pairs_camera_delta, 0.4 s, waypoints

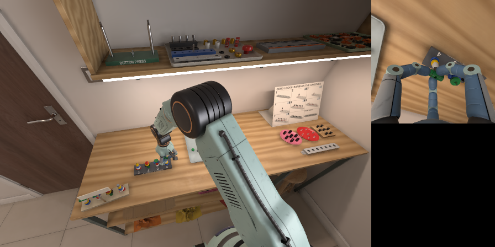R -109 202 786, 0 71 71, -98 14 -14, 14, tips 0 -14 131, 14 7 131, -13 7 131. Base. Camera 774, 0 -71 -71

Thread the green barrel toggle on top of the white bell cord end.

position x=+0 y=+10 z=+10 grip=-14 thumb thumb_x=+0 thumb_y=+3 thumb_z=-1 index index_x=-7 index_y=-2 index_z=-4 middle middle_x=+6 middle_y=-2 middle_z=-4 | base forward=+0 left=+0 turn_left=+0.0
